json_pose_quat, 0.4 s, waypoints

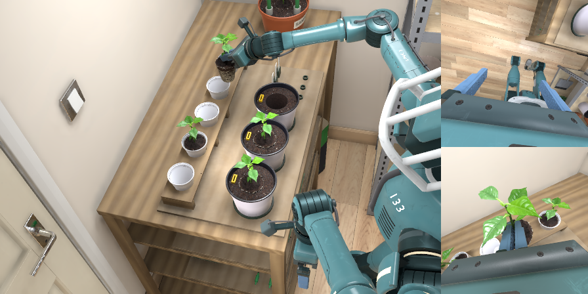R 663 -468 1084, 81 -23 -54, -28 -96 -1, 5. L 280 178 1125, 0 0 -100, -1 -100 0, 110. Base. Camera 227 649 2111, 26 -57 -78, -95 -29 -11
{"right": {"position": [0.663, -0.468, 1.084], "rotation": [0.066, 0.869, -0.127, 0.473], "gripper": 0.005}, "left": {"position": [0.280, 0.178, 1.125], "rotation": [0.000, -1.000, 0.004, 0.002], "gripper": 0.110}, "base": [0.000, 0.000, 0.000]}

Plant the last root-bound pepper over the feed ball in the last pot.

{"right": {"position": [0.508, -0.429, 1.078], "rotation": [0.064, 0.870, -0.123, 0.474], "gripper": 0.007}}
